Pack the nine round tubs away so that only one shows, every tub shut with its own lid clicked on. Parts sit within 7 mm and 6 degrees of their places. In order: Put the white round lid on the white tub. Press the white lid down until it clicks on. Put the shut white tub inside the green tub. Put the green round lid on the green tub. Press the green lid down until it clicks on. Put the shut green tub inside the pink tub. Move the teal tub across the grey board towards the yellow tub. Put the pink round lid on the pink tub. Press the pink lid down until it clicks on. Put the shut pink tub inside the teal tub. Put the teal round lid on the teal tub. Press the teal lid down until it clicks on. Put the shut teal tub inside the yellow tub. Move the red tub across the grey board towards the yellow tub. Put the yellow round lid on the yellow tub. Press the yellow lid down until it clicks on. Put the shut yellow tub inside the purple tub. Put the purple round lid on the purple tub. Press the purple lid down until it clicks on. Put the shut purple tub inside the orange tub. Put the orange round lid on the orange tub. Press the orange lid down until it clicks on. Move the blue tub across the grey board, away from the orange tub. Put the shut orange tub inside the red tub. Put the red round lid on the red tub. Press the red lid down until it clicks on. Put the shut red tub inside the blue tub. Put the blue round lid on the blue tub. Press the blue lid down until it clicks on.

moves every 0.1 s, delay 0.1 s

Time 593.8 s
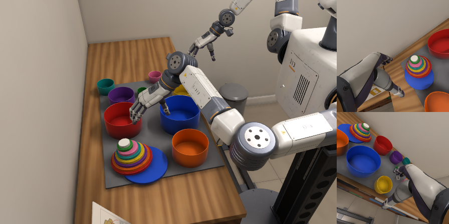C540 R537667544500600500402500482096t515488623i521606624m504606625r487607622l472604602e615559557 L482656430500600500598500519096t515512623i521394624m504394625r487393622l472396602e549626365

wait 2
Ri501500500r500489501l500498501
Ri502500500m501500500r500458494l502476507
Rm502500500r502436467l506446496
Rm502500500r503448447l507438468
Ri501500500r502475456l504462454
Rl502488462
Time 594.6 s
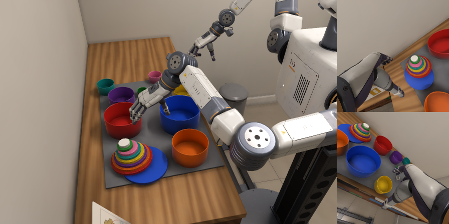C540 R537667544500600500402500482096t515488623i523606624m506606625r489543592l477551598e615559557 L482656430500600500598500519096t515512623i521394624m504394625r487393622l472396602e549626365

Rl500500483
Rr500501495l501500495
R499500499l500500498
R496499497499500502500
R490498493498499504500
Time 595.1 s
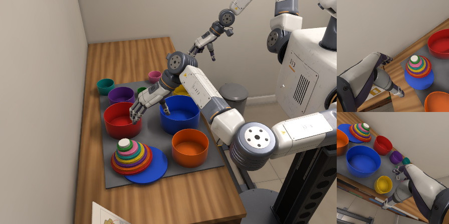C540 R536667544500600500402500482096t515488623i524605624m506606625r490540567l479539560e615559557 L482656430500600500598500519096t515512623i521394624m504394625r487393622l472396602e549626365

R483497488496498508500
R475495484494498511500
R469492480493498514500
R463488477492498516500e494526524
R460485475491500518500e493532527
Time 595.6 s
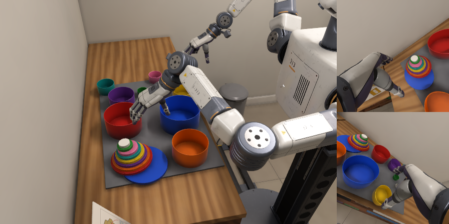C540 R525664537484598492404483479096t515488623i524605624m506606625r490540566l478539560e612566564 L482656430500600500598500519096t515512623i521394624m504394625r487393622l472396602e549626365

R457481474490502520500e491538529
R456478476490504521500e487541528
R455476478490507520500e485547528
R457476481491509518500e482551526
R461477484491512515500e479555523
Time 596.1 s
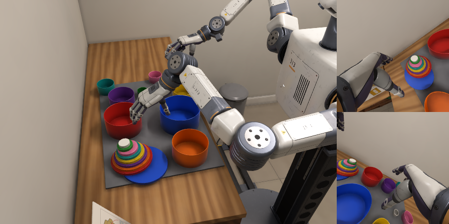C540 R504654525454586479413451490096t515488623i524605624m506606625r490540566l478539560e606586577 L482656430500600500598500519096t515512623i521394624m504394625r487393622l472396602e549626365

R465480486491513511500e477557520
R470485488491514506500e474560515
R476492488492513501500e471561509
R481498486493512496500e469562505
R488504483495509491500e467559499
